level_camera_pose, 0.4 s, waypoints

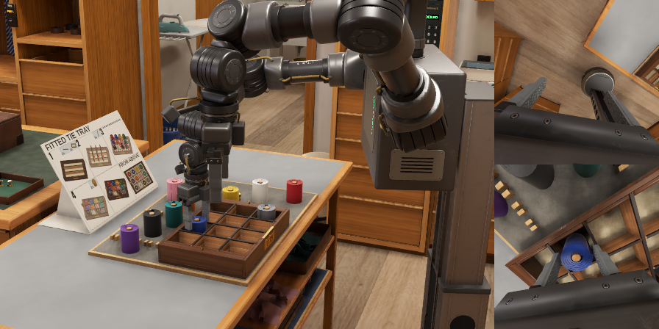R -138 811 1793, 0 100 0, 63 0 78, 60. L -48 450 1160, 0 100 0, 6 0 100, 110. Base. Camera 894, 0 34 94, 100 0 0
R466703698500600500563500578060 L488612540500600500506500600110 B500500500

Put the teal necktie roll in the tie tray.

R466701699500600500563500578065
